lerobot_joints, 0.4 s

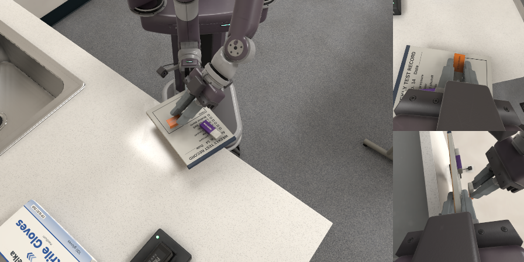R joints -33 6 78 93 37 -90 -91, 472 -81 957, 100 -7 3, -3 -1 100, 14. L joints -20 25 25 82 78 32 -107, 545 -115 1003, 34 -69 -64, -90 -44 0, 21. Torso joints 657. Camera 1038 -114 1739, -52 4 -86, 10 100 -1
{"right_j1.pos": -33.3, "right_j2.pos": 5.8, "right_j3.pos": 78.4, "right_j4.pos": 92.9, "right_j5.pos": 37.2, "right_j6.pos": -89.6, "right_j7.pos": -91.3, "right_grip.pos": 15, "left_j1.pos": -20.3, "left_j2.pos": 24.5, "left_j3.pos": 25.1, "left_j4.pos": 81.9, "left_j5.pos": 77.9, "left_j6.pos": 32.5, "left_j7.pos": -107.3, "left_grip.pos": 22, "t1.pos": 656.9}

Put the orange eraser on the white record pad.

{"right_j1.pos": -33.3, "right_j2.pos": 5.9, "right_j3.pos": 78.6, "right_j4.pos": 92.7, "right_j5.pos": 37.2, "right_j6.pos": -90.1, "right_j7.pos": -91.2, "right_grip.pos": 0, "left_j1.pos": -20.3, "left_j2.pos": 25.2, "left_j3.pos": 28.2, "left_j4.pos": 80.8, "left_j5.pos": 82.3, "left_j6.pos": 32.3, "left_j7.pos": -112.5, "left_grip.pos": 0, "t1.pos": 657.0}
